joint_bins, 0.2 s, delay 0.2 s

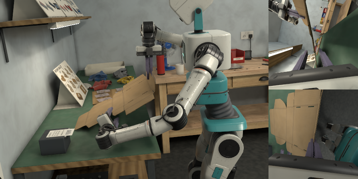R joints 106 17 -80 111 -73 97 -3, 332 -12 235, 5 1 -100, -98 -17 -5, 2. L joints 36 38 -38 54 -34 88 9, 508 176 98, 3 -100 6, -40 -7 -92, 50. Torso joints 376. Base. Camera 220 1477 568, 13 -96 -26, -99 -11 -8

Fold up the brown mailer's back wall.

128 128 128 128 128 128 128 0 128 121 124 138 124 113 132 63 128 128 128 128
